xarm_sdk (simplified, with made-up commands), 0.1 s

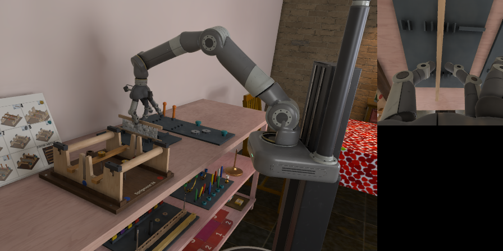R 671 -279 101, -1 -2 -100, -47 -88 2, 22, tips 0 -24 176, 30 124 158, 0 21 178, -30 124 157. Base. Camera 374 1137 543, 4 -95 -30, -99 -6 9
arm.set_servo_cartesian([670.7, -278.6, 101.1, 178.7, -0.2, -27.8])
arm.set_gripper_position(124)
arm.move_thumb(0.0, -24.1, 175.7)
arm.move_index(30.3, 123.8, 157.9)
arm.move_middle(0.0, 21.3, 177.9)
arm.move_ring(-30.3, 124.5, 157.1)
base.move(0.0, 0.0, 0.0)

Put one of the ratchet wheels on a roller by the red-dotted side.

arm.set_servo_cartesian([668.8, -279.7, 118.0, 178.7, -0.3, -27.8])
arm.set_gripper_position(122)
arm.move_thumb(0.0, -23.4, 176.0)
arm.move_index(30.3, 125.8, 155.9)
arm.move_middle(0.0, 21.5, 177.8)
arm.move_ring(-30.3, 123.9, 157.5)
